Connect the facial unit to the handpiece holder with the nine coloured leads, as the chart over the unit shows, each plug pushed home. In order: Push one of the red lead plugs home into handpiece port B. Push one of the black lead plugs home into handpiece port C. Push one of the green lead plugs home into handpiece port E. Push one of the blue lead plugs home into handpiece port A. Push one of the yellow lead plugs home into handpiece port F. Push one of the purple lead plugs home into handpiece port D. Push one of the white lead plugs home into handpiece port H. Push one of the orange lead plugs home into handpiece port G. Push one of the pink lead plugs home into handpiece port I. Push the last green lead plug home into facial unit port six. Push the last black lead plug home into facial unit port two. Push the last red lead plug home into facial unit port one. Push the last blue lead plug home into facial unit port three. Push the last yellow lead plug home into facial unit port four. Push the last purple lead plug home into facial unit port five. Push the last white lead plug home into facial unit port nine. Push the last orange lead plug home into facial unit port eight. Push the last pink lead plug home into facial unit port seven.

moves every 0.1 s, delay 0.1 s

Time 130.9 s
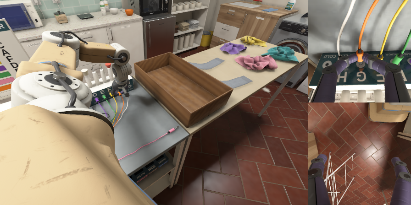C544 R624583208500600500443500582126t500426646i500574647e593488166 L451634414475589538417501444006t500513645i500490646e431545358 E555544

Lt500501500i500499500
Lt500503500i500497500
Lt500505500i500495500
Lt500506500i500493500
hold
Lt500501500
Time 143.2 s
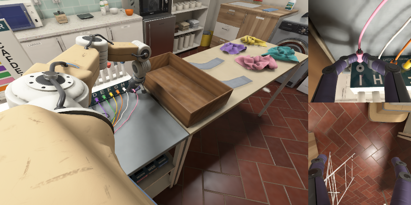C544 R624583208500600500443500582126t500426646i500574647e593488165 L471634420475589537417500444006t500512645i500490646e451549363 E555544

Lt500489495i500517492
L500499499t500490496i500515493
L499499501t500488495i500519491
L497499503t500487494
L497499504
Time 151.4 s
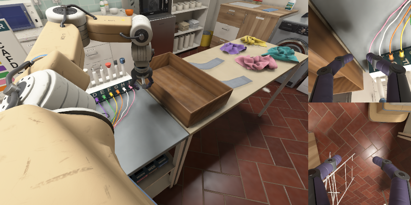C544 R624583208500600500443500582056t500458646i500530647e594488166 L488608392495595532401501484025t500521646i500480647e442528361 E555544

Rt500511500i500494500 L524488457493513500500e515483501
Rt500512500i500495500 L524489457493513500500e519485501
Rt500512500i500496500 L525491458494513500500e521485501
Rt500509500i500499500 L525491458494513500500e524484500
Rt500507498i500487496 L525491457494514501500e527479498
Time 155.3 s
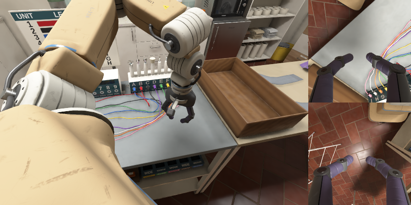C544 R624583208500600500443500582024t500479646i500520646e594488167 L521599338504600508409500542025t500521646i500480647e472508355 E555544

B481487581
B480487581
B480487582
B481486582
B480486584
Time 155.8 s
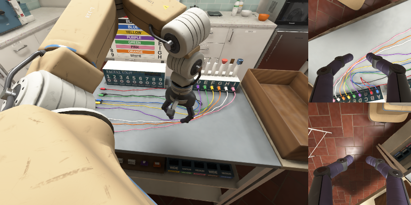C544 R624583208500600500443500582024t500479646i500520646e595488167 L521599338504600508409500542025t500521646i500480647e472508355 E555544

B480487583
B481487582
B482487579
B481487578
B482488574
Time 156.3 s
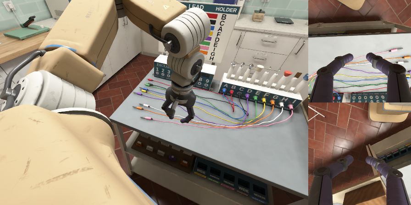C544 R624583208500600500443500582024t500479646i500520646e594488167 L521599338504600508409500542025t500521646i500480647e472508355 E555544

B483489569
B484489568
B485490562
B486491559
B488492553
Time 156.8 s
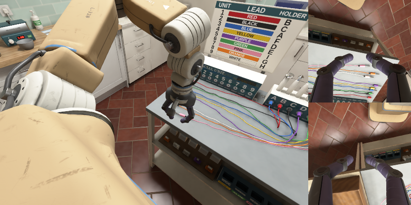C544 R624583208500600500443500582024t500479646i500520646e594488167 L521599338504600508409500542025t500521646i500480647e473508355 E555544

B489492547
B489493542
B491495536
B493496528
B494496522
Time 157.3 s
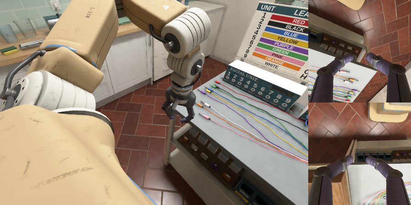C544 R624583208500600500443500582024t500479646i500520646e594488166 L521599338504600508409500542025t500521646i500480647e475508356 E555544

B496498516
B498499509
B500499504
B501499505
B503499511
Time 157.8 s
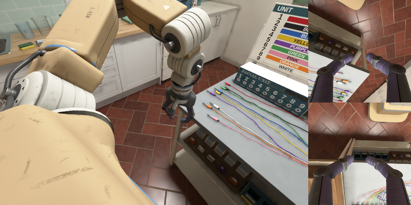C544 R624583208500600500443500582024t500479646i500520646e594488166 L521599338504600508409500542025t500521646i500480647e476508357 E555544

B505497518
B506496524
B508496531
B510495538
B510494543
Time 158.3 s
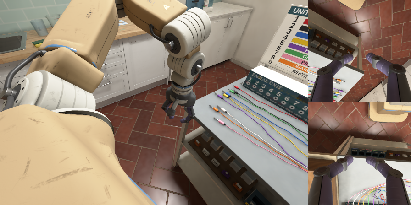C544 R624583208500600500443500582024t500479646i500520646e595488167 L521599338504600508409500542025t500521646i500480647e475508357 E555544

B512493550
B514493555
B515492559
B515491564
B517491569
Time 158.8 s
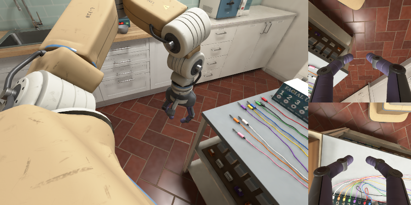C544 R624583208500600500443500582024t500479646i500520646e596488168 L521599338504600508409500542025t500521646i500480647e474508356 E555544

B518491573
B519490575
B520490579
B520490581
B520489581
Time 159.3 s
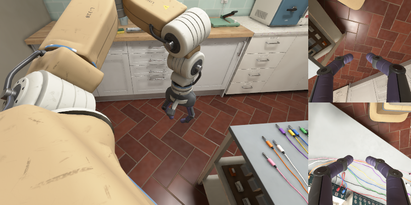C544 R624583208500600500443500582024t500479646i500520646e596488169 L521599338504600508409500542025t500521646i500480647e473508356 E555544

B521489584
B521490584
B521490583
B521489582
B520489580
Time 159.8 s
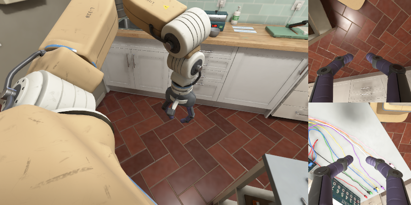C544 R624583208500600500443500582024t500479646i500520646e596488169 L521599338504600508409500542025t500521646i500480647e473508356 E555544

B520490580
B519490578
B518490573
B518491571
B516492565
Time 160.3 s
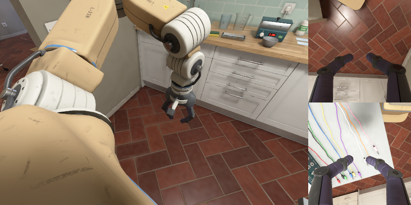C544 R624583208500600500443500582024t500479646i500520646e596488168 L521599338504600508409500542025t500521646i500480647e474508356 E555544

B515492562
B514492557
B513493553
B512494547
B510494540
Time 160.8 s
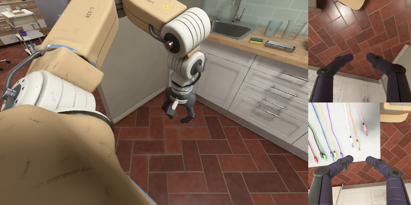C544 R624583208500600500443500582024t500479646i500520646e595488167 L521599338504600508409500542025t500521646i500480647e475508356 E555544

B508495534
B507496529
B505497522
B504498515
B502499508
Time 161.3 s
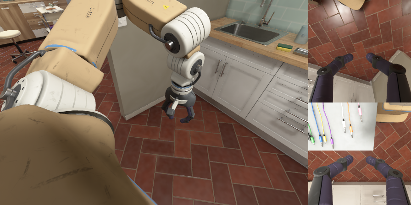C544 R624583208500600500443500582024t500479646i500520646e593488166 L521599338504600508409500542025t500521646i500480647e476508357 E555544

hold
hold
hold
hold
hold
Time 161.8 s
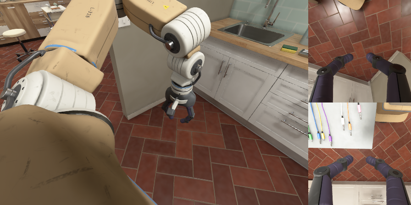C544 R624583208500600500443500582024t500479646i500520646e593488165 L521599338504600508409500542025t500521646i500480647e476508357 E555544

B498499491
B495498478
B493498472
B494498476
hold
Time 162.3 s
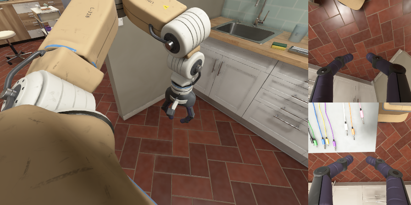C544 R624583208500600500443500582024t500479646i500520646e592488165 L521599338504600508409500542025t500521646i500480647e477508357 E555544

hold
hold
hold
hold
hold
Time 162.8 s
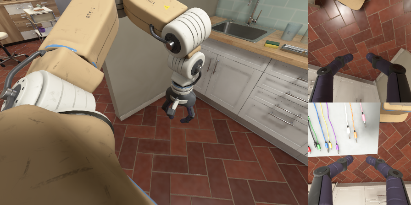C544 R624583208500600500443500582024t500479646i500520646e593488165 L521599338503600508409500542025t500521646i500480647e476508356 E555544

hold
hold
E497500
E484500
E462500
